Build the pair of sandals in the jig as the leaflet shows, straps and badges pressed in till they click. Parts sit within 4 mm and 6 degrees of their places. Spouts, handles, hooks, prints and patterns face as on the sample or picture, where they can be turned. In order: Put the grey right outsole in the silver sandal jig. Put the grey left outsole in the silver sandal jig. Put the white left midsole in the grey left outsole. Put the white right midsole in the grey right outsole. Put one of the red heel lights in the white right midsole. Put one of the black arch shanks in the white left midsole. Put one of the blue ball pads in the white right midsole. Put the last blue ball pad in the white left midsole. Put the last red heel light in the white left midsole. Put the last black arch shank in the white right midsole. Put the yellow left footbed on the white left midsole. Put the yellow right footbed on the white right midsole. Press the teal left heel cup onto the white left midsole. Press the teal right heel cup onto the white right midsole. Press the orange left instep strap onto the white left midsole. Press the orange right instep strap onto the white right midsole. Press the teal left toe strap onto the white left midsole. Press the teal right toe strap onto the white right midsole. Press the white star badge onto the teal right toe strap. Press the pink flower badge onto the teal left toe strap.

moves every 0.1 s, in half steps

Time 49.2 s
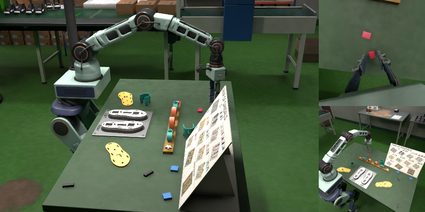C526 R563690650498600500472500596038e482590666

hold
hold
hold
hold
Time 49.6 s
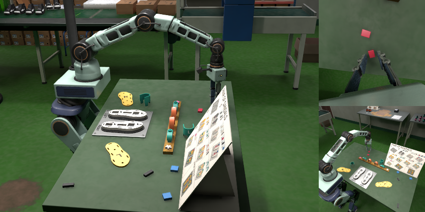C526 R563690650499600500473500596038e482590666

R500506500
R500514500500502500500
R500520498
R500518500
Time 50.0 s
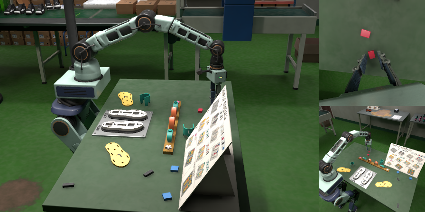C526 R563693650499600500473500596038e483591666

R500512500
R500506500
hold
R500500500500500498472
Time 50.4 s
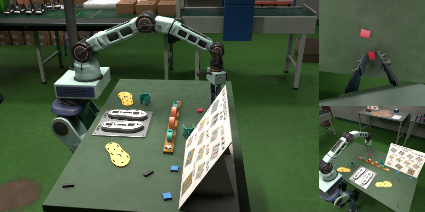C526 R563695650499600500473500596038e483592666

R500500500
hold
hold
hold
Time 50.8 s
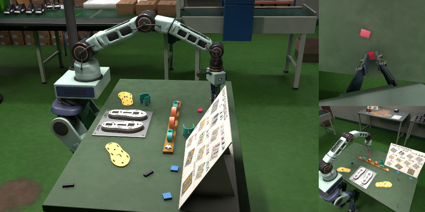C526 R563695650500600500473500596021e483591666

hold
hold
hold
R498488500
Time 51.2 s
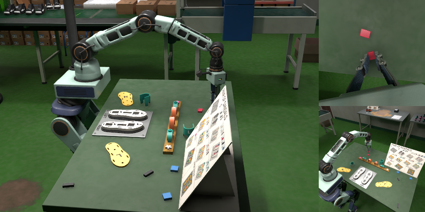C526 R563695650500600500473500596021e483591666

R494472497
R477448491500502500500
R458432485500504502500
R441424478498506502500
